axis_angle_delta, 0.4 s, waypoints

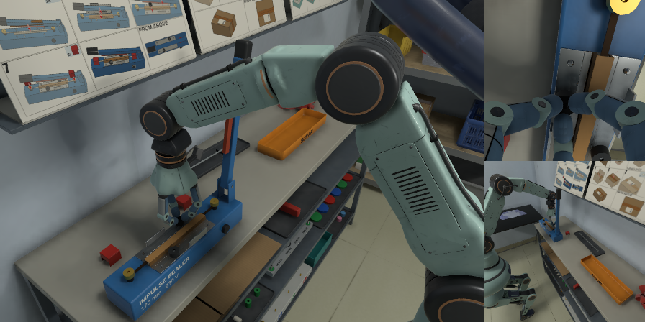R 503 88 932, 0 0 -100, -93 38 0, 9, tips 0 -11 144, 12 6 145, -12 5 145. Base. Camera 51 494 1489, 47 -68 -57, -82 -58 1

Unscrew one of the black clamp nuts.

position: 0.0 0.0 0.1; rotation: 0.00 0.01 -1.00 6.9; gripper: 2.5; thumb: 0.0 -1.2 0.2; index: 0.8 0.4 0.2; middle: -0.7 0.5 0.2
base: 0.0 0.0 0.0
